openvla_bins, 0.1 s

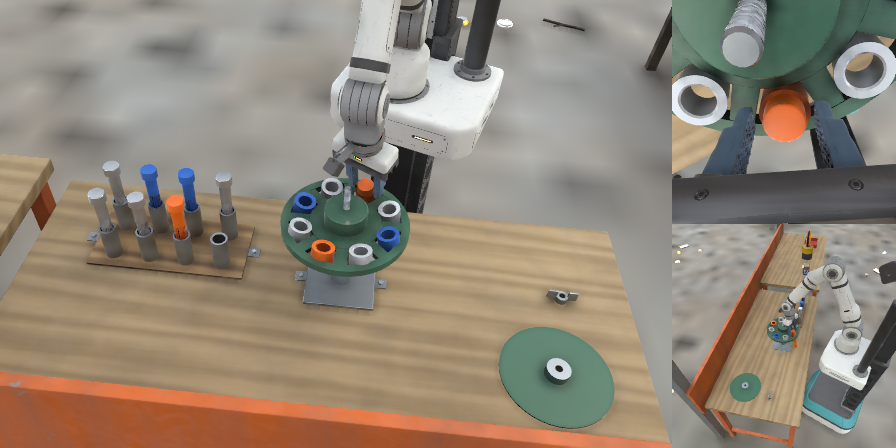R 57 -74 1176, 6 54 84, -83 -44 34, 45. Base. Camera 992, 4 -69 -72

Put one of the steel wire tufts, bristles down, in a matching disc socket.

127 124 122 128 128 128 105 128 128 128
